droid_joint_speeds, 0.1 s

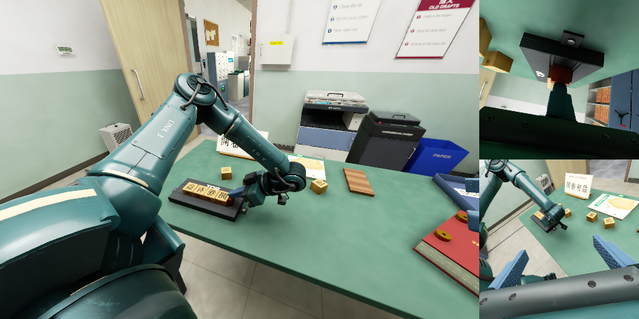R joints 56 35 -17 119 -79 86 -3, 397 -84 293, 14 88 -46, 97 -21 -11, 110. L joints 114 29 -137 107 -82 107 -5, 373 319 68, -27 77 -58, -94 -34 -1, 0. Torso joints 353. Base. Camera 96 56 442, 65 55 -53, 65 -76 0

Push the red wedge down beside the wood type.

[0.00, 0.00, 0.00, 0.00, 0.00, 0.00, 0.00, 0.00, -0.04, -0.01, -0.01, -0.03, -0.03, -0.03, 0.00, 1.00, -0.001, 0.000, 0.000, 0.00]
